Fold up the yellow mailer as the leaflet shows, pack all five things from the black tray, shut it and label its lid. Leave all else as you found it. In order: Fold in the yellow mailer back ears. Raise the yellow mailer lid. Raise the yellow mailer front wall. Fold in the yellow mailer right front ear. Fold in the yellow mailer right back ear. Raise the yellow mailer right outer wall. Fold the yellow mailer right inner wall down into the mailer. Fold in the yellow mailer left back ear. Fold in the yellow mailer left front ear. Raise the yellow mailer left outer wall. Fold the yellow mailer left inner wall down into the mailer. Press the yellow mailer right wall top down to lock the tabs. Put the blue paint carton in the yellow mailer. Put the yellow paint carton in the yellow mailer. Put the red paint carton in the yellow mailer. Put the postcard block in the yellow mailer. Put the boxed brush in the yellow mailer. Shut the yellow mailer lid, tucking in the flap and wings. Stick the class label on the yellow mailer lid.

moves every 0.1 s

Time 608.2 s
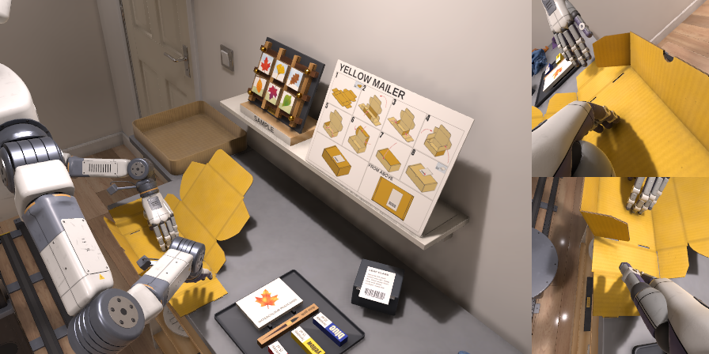C536 R450757464502596470490530595026t556604574i526641601m504650606r482644598l460623585e431673383 L412768541502600498448503586096t515510623i521395624m504394625r487393621l472395602e322713566

R555509510506482504500
R554513519505483507500
R554515525505484508500i500499500
R554516529505485509500
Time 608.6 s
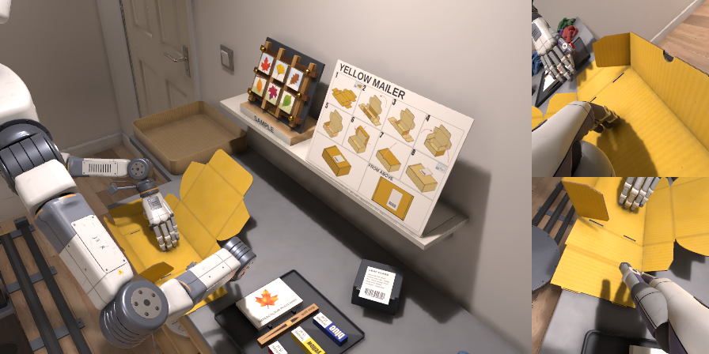C536 R472762472498598478467520592026t556604574i526639602m504650606r482644598l460623585e439682396 L413768541502600498448503586096t515510623i521395624m504394625r487393621l472395602e322713566

R553516529505485509500i501503496
R547515529504486508500 Lt502498500m499504502
R540514530504487507500
R519510536502491505500i500504495
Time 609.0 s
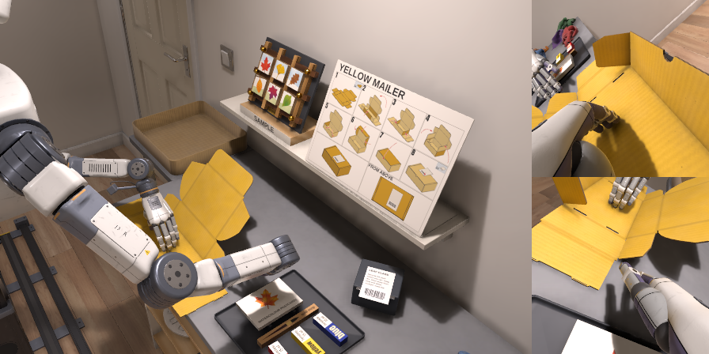C536 R488767484491598483448510585026t556604574i527640601m504650606r482644598l460623585e448690423 L412768541502600498448503586096t516510623i521395624m504393625r487393621l472395602e322713566

R497506540501495503500
R480502523498498501500
R475498500496501500500
R474491485493503500500
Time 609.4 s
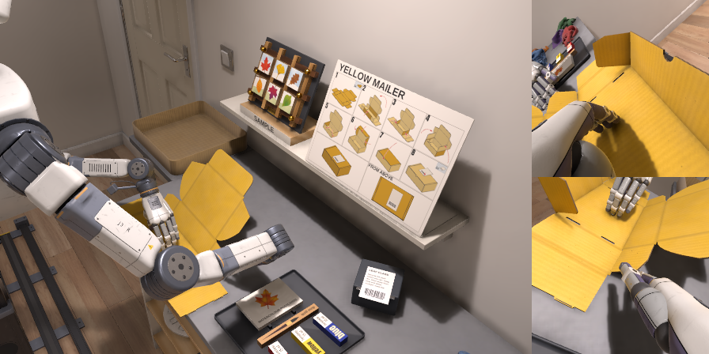C536 R481767490489597480447511584026t556604574i526641601m504650606r482644598l460623585e449692430 L412768541502600498448503586096t516510622i521395624m504393625r487393621l472395602e322713566

R474485484491504501500i501500500
R473482488490506499500i501502497
R471482491490507497500i501503496
R469483494491508494500
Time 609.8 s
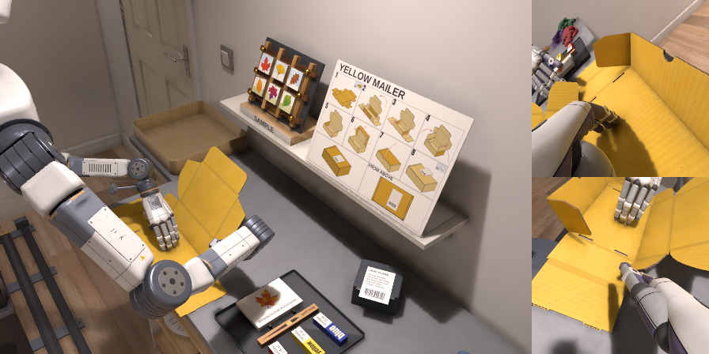C536 R470759485490594468454524586026t556604574i525640601m504650606r482644598l460623585e446690417 L413768541502600498448503585096t516510622i521395624m504394625r487393621l472395602e322713566

R468484496492508491500i502504495
R466486499494510490500i502504494
R466488502495512489500i502504494
R466489505497513488500i503504493 Lt501498500
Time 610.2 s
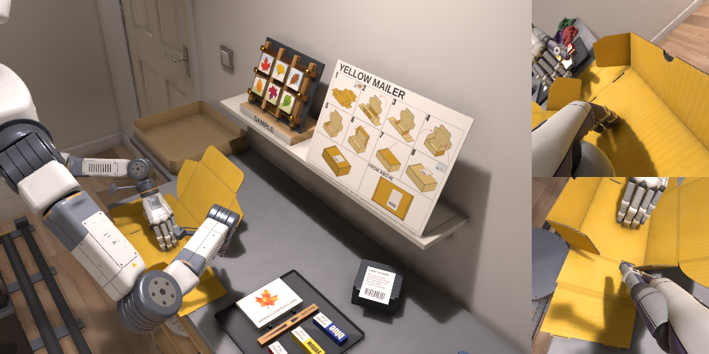C536 R457754485499592461472537588027t556604574i526641600m504650606r482644598l460623585e443688408 L413768541502600498448503585096t516510622i521395624m504394625r487393621l472395602e322713566

R467490506497514488500i503504493
R468493509498515491500i502505492
R470496513500517494500i502505491
R473500517502518497500i501505491
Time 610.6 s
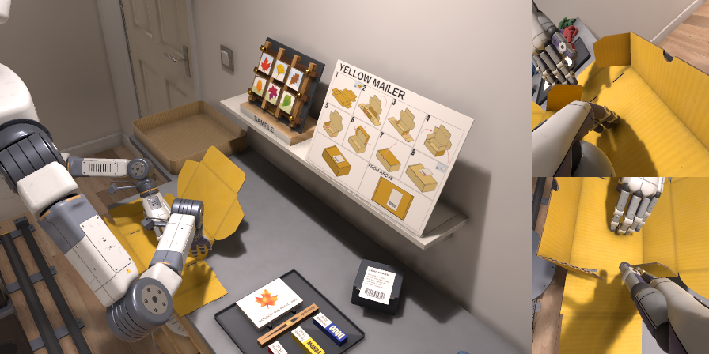C536 R444751488501591459496541591028t556604574i528644596m504650606r482644598l460623585e438690405 L412768541502600498448503585096t516510622i521395624m504393625r487393621l472395602e322713566

R475503520503519499500i501506490
R478507524503519500500i501505490
R481510526503518500500i501505490
R483513527503519500500i501505490
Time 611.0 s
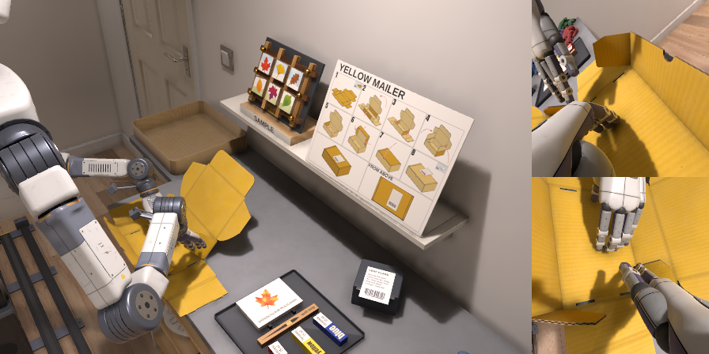C536 R435754498492593464520537591030t556604574i528649590m504650606r482644598l460623585e432698410 L412768541502600498448503585096t516510622i521395624m504393625r487393621l472395602e322713566

R485514527503518500500i501504491
R490510519502512499500i499499501m501504495
R496505509501505499500i499496505m501504494
Ri499496505m501505493
